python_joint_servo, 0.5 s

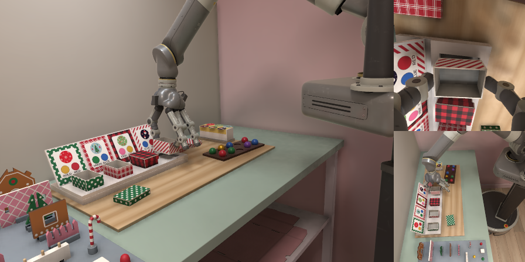R joints -45 49 -7 88 2 48 164, 528 426 94, -1 10 -100, -83 -56 -5, 72, tips 0 -49 176, 30 108 169, 0 46 178, -30 109 169. Torso joints 793. Base. Camera -497 637 371, 93 -29 -24, -31 -95 -5
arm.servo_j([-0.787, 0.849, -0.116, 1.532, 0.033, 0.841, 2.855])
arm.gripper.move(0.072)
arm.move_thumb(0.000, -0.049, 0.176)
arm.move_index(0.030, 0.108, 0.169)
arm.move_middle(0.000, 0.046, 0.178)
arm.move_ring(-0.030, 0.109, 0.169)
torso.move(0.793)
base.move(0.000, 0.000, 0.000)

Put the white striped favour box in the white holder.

arm.servo_j([-0.810, 0.860, -0.152, 1.540, 0.086, 0.815, 2.874])
arm.gripper.move(0.057)
arm.move_thumb(0.000, -0.046, 0.175)
arm.move_middle(0.000, 0.041, 0.177)
